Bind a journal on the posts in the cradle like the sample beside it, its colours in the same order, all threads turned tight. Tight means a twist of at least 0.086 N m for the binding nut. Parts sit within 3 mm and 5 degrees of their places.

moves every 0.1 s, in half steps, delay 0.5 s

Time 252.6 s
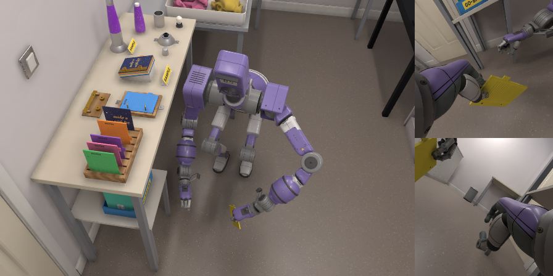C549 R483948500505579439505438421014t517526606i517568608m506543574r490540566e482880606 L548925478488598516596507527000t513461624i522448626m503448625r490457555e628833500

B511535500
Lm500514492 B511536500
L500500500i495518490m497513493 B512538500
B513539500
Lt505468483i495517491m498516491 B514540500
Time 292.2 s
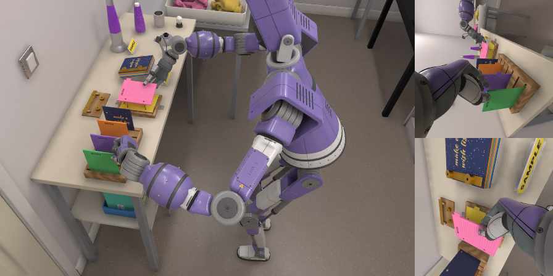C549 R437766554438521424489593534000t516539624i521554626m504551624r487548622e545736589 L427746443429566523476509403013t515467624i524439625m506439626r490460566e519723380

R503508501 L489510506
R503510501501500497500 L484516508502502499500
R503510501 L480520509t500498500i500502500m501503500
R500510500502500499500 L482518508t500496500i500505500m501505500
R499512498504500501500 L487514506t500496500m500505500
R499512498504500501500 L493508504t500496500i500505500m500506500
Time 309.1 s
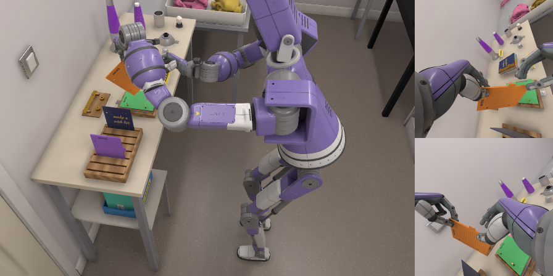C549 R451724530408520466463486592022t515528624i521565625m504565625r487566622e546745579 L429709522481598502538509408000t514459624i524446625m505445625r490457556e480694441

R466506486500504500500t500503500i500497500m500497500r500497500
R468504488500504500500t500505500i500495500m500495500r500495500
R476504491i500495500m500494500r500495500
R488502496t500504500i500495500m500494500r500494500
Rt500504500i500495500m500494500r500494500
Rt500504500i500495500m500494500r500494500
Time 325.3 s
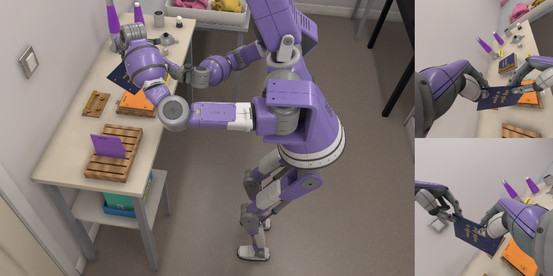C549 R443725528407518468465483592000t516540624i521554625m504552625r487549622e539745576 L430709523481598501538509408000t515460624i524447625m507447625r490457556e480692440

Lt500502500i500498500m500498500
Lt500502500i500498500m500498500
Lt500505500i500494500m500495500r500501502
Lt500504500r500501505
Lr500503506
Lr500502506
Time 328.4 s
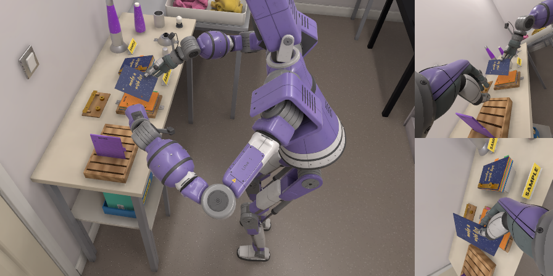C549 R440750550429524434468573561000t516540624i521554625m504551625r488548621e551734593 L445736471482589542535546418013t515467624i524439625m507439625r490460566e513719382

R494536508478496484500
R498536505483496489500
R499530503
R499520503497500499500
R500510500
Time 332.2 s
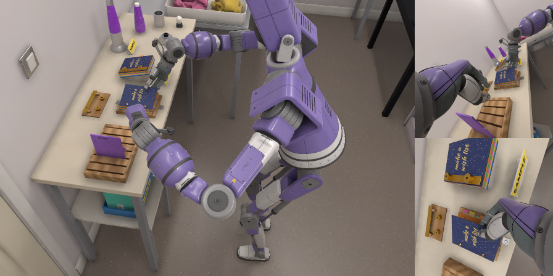C549 R439770555439548436502581559009t515534624i521560626m504558625r487555621e540732590 L445736471482589542536546418013t515467624i524439625m507439625r490460566e513719382

R529450516504496499500t500495500i500504500m500504500r500504500e520468527
R527446510506492500500m500504500e513466525
R516452505513486500500e504470518
R508464499519478500500
R501470497522474501500
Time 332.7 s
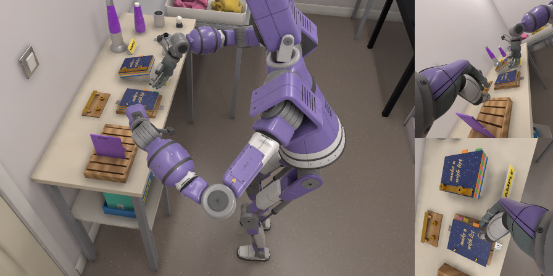C549 R445766561439550438503579561014t515533624i521561626m504561625r487562621e546728595 L445736471482589542536546418013t515467624i524439625m507439625r490460566e513719382

R501476496523474500500
R498476494521474499500
R498478494521474499500
R499484496517480500500
R501490496511488501500
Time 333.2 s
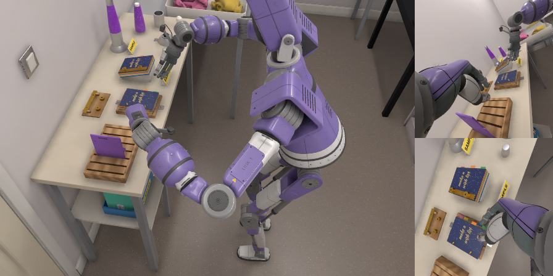C549 R450755562448558437493570571022t515529624i521565626m504565625r487565621e546721599 L445736471482589542536546418013t515467624i524439625m507439625r490460566e513719382

R499494498
hold
R500500500500500500500
hold
hold
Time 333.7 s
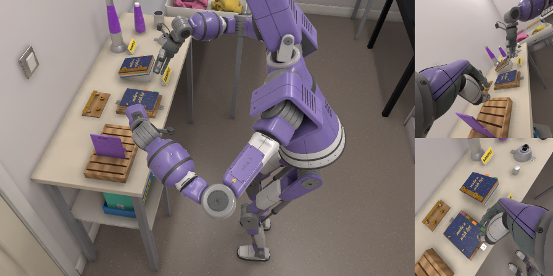C549 R450750561460568439479558579022t515529624i521565626m504565625r487565621e543718599 L445736471482589542536546418013t515467624i524439625m507439625r490460566e513719382

Rt500495501i499506501m500497498
Rt500483502i498519502m501485486r501489493
Rt500471501i496532500m502477467r502477476
Rt500468498i495532497m502483460r503476455
Rt500476497i496520496m501494470r502487458
Rt500487497m500500485
Rm500500495r500502489
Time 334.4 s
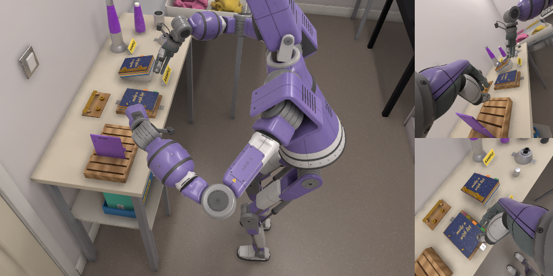C549 R450750561461569439479558579029t515522626i520573627m504559620r487562620e543718599 L445736471482589542536546418013t515467624i524439625m507439625r490460566e513719382

Rm500501496r500501496
Rr500501497 B501500500
Rr500500499 B509501500
B523503500
B539505501
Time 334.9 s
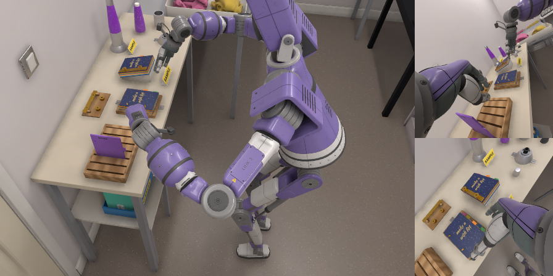C549 R450750561460569439479558579070t515488623i515605624m506542577r490539569e543718599 L445736471482589542536546418013t515467624i524439625m507439625r490460566e513719382

B551506501
B556506501
B554506501
B547506501
B532504501
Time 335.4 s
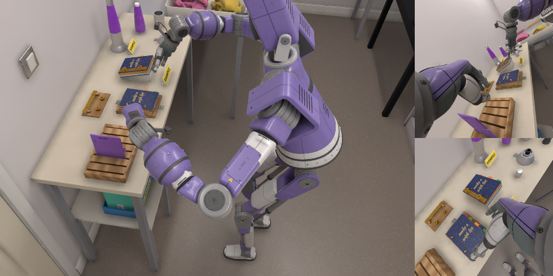C549 R439750561460569439478558579072t515488623i515605624m506544575r490540566e534718599 L434735471481589542536546419013t515467624i524439625m507439625r490460566e505719382

B517502501
hold
hold
hold
hold
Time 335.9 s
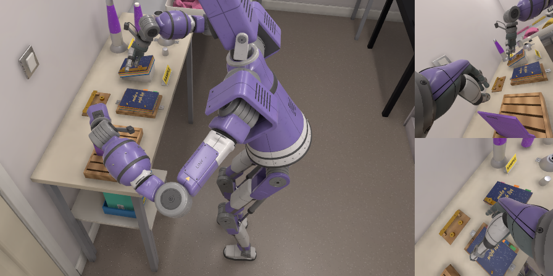C549 R414751561461569439478558579072t515488623i515605624m506544575r490540566e508718600 L409736472482589542536545419013t515467624i524439625m507439625r490460566e479719383

hold
hold
hold
R495502498504494501500t500509501i500497501
R485506494509488501500t500515502i500491502
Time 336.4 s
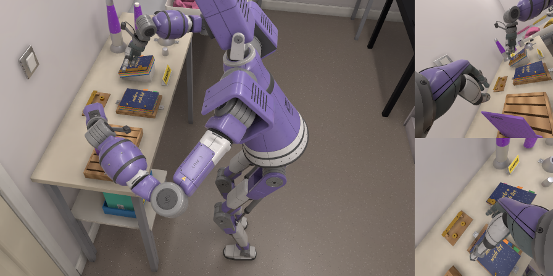C549 R414750561461569439478558579072t515488623i515605624m506544575r490540566e507718600 L410736472481589542536546419013t515467624i524439625m507439625r490460566e479719383

R475510489513480502500t500514499i500489501
R468514486520472502500t500512493i500487497
R465516484524466502500t500512485i499489492
R463516483524464502500t501510485i500488485
R462518481524466502500t501510490i501489486
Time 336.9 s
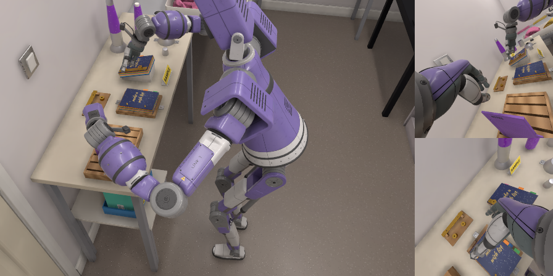C549 R412751560464571440473554580057t515499624i515598626m506544575r490540566e505719599 L410736472482589542536546419013t515467624i524439625m507439625r490460566e478719383

R459518480525464504500t502512495i502490491
R460518482525464504500i501490497
R462518481524464502500t500503499i500494499
R462518481526464502500i501495500
R462518481527466504500i500498500
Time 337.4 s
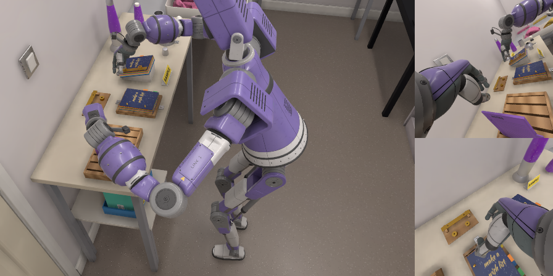C549 R404756557479582446450539578030t516516608i516579611m506544575r490540566e496719593 L410736472481589542536546419013t515467624i524439625m507439625r490460566e478719383

R462518481525464504500t500501500
R461518479525464504500t500500499i500498499
R461518479524464502500t501503499i501495498m500500498r500500498
R461518479527464504500t500501500i500499500m500500499r499500500e466488467
R464518481527464504500t500503500i500498500m500500499r500500499
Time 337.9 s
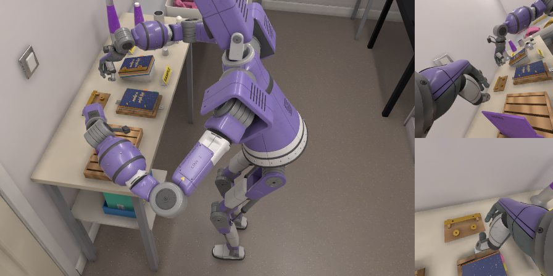C549 R394761552493593463424519562018t517523606i517569608m506543575r490540566e486719585 L409736472481589542536546419013t515467624i524439625m507439625r490460566e478719383

R464520481525464504500t500500501i499502501m500500501r500500501
R464520481522466503500
R466522482522470503500i500502500
R470528487518476502500i500501500
R474532492511484502500
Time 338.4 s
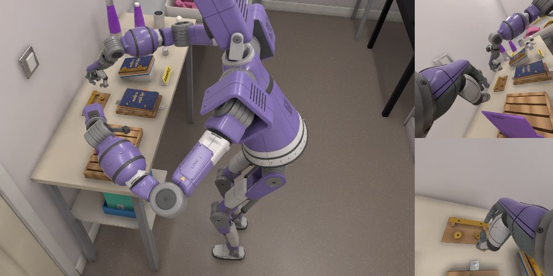C549 R385766548500598483408507539014t517526606i517566607m506543573r490540565e478717577 L409736472482589542536546419013t515467624i524439625m507439625r490460566e478719383

R480530498504492501500
R487520500
R494510502
R500504500
hold
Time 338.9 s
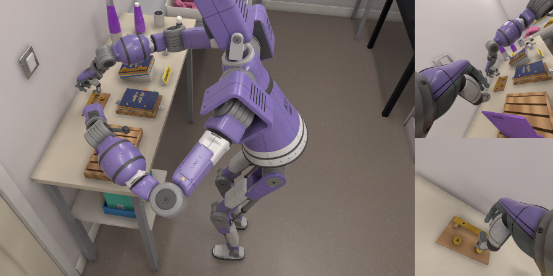C549 R377773545500600499401500516015t517526606i517568608m506543574r490540566e471717566 L409736472481589542536546419013t515467624i524439625m507439625r490460566e478719383

hold
R500508500
R499516498
R499526498
R499530498
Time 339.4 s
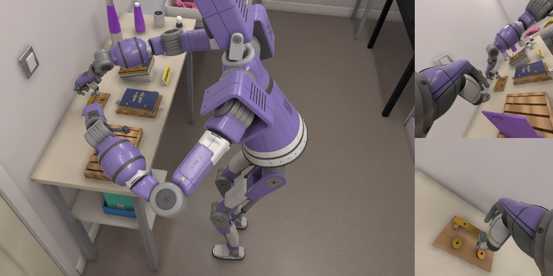C549 R375775545500600500401500515015t517526606i517568608m506543574r490540566e471717564 L409736472481589542536546419013t515467624i524439625m507439625r490460566e478719383

R500530500
R499526498
R500518500
R500512500t500503500i500497500
Rt500505500i500495500
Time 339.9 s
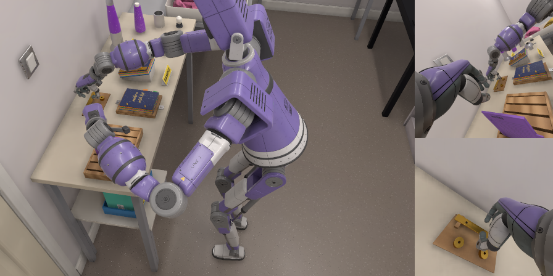C549 R375781544500600500401500515015t517526606i517568608m506543574r490540566e470719562 L409736472482589542536546419013t515467624i524439625m507439625r490460566e478719383

R500502500
Ri501495500
Rt501502500i501495500
Ri501495500
Ri500499500
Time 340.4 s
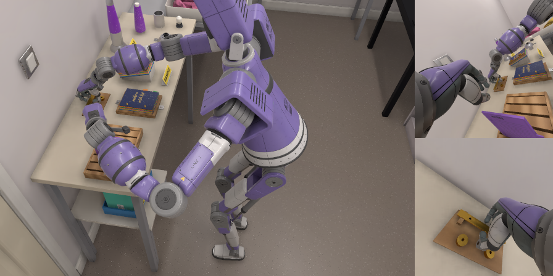C549 R375785544500600500401500515012t517528607i517566608m506543574r490540566e470721559 L409736472481589542536546419013t515467624i524439625m507439625r490460566e478719383

Rt500502498i500497498m500500499r500500499
Rt500506497i501494496m500500497r500500497
Rt500508496i501491495
Ri501492496m500500497r500500497
R500498500t500505498i501493498m500500497r500500497
R500494500t500502499i501496499m500500497
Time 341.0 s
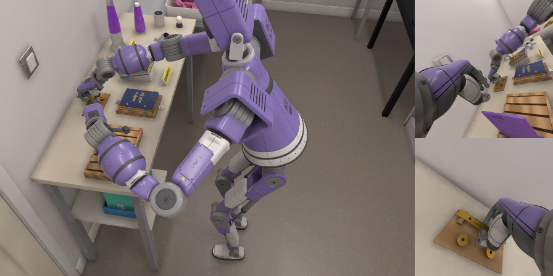C549 R375785544500600500401500515006t518531606i518561608m506543574r490540566e470721559 L410736472482589542536546419013t515467624i524439625m507439625r490460566e478719383

R502488499m500500497r500501498
R502480499503498501500m500501499
R508466499503492501500
R518456496500484500500e512484542
R530450494499476498500e519480555
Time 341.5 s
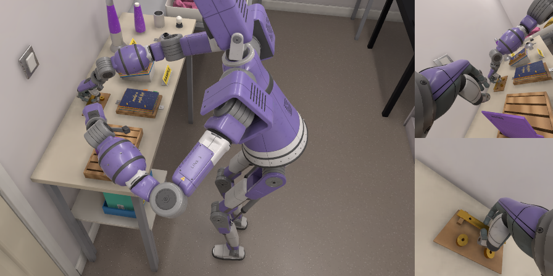C549 R375784544500600500401500515004t517532606i518560608m506543569r490540561e470720560 L409736472482589542536546419013t515467624i524439625m507439625r490460566e478719383

R541454490499468498500
R549468488499460498500
R552480486497454499500m500499501r500500501
R557490487497450499500
R559496486500450500500
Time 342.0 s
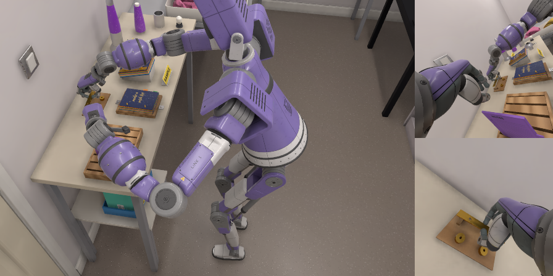C549 R378775544500600501400500504005t517533606i519560608m506544568r490541560e473717568 L409736472481589542536546419013t515467624i524439625m507439625r490460566e478719383

R559494486500450500500
R556494485499450498500
R559496486499450498500
R557496487499450498500
R557498487497450499500e520494521
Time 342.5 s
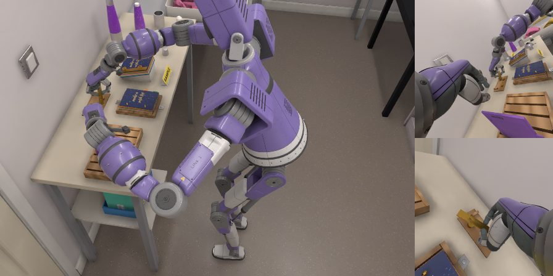C549 R394770540499600501408500461004t517533606i519560608m506543569r490541561e482717582 L409736472482589542536546419013t515467624i524439625m507439625r490460566e478719383

R554500486497452499500
R552504486499454498500
R549508488499458498500
R549512488499460498500
R547514488499462498500
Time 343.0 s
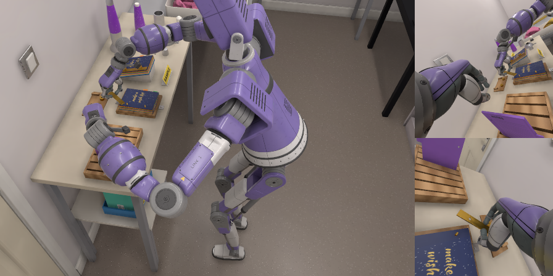C549 R407768537499600501431500428004t517533606i519560608m506543569r490541561e488716589 L410736472482589542536546419013t515467624i524439625m507439625r490460566e478719383

R544514491500462500500
R539514491500464500500
R531510492499474498500
R521506495499484498500
R510502499500492500500
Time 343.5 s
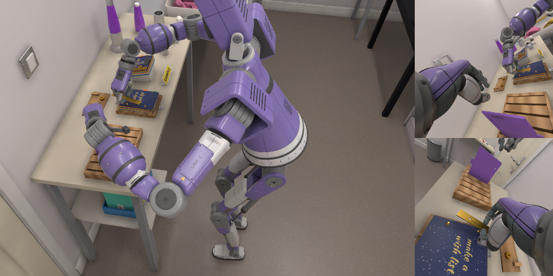C549 R420771534500600500463500407004t517532606i519560608m506543569r490541561e492717591 L409736472482589542536546419013t515467624i524439625m507439625r490460566e478719383

hold
hold
R500504500500500500500
R500508500499500503500
R500510500499500504500
